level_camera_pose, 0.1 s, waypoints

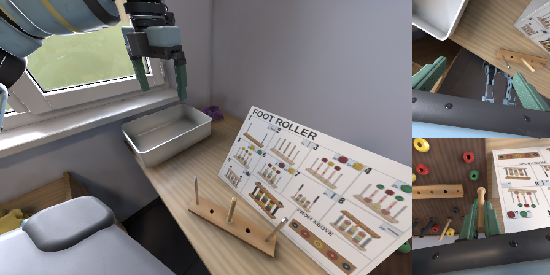R 419 194 49, 1 100 1, -78 1 62, 11. L -108 121 335, 0 100 0, 88 0 -48, 110. Base. Head 28 39. Camera 1238, 0 63 78, 100 0 0
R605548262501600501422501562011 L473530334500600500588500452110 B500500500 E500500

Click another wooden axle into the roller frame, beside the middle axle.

R595549262500600500420499560006
